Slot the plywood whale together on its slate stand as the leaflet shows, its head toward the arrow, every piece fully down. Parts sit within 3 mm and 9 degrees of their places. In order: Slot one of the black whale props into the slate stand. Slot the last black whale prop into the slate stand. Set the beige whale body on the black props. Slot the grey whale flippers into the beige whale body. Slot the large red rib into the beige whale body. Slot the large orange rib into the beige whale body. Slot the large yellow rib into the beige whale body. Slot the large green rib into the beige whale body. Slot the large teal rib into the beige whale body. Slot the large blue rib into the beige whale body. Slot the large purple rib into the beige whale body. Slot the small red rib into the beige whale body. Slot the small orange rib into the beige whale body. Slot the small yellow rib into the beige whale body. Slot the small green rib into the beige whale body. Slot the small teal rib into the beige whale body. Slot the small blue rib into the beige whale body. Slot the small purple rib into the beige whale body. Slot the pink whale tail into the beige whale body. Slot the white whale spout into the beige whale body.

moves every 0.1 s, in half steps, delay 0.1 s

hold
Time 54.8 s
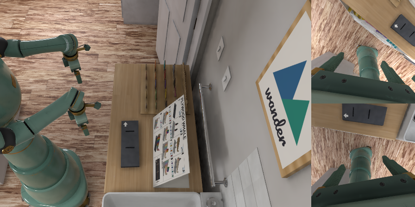C558 R429777391500600501541501409110e378717339 L411771460499600500542501409110e340716446

Re507500493
Re521500481
Re527500475
hold
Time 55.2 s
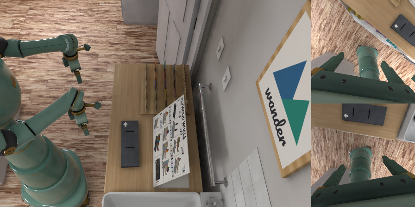C558 R429778391500600501541500409110e381717336 L411771460499600500542500409110e340716446

hold
hold
hold
B501502497
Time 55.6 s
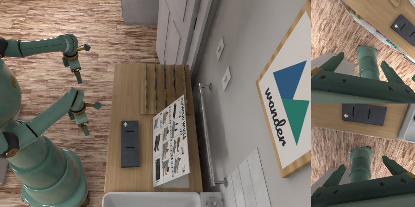C558 R429778391500600501541501409110e381717336 L411771460499600500542501409110e340716446

B502505489
B504510479
B506515469
B509519459
